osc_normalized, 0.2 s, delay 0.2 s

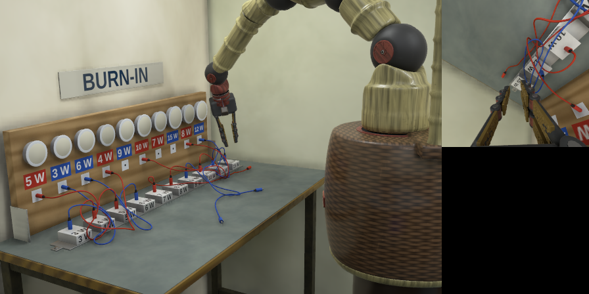R 540 -593 916, -10 -37 -92, 95 24 -20, 26. Base. Camera 238 1284 1309, 17 -96 -22, -98 -17 -3

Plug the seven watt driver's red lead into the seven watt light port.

[-0.123, -0.091, -0.168, 0.133, -0.087, -0.289, 0.61, 0.000, 0.000, 0.000]
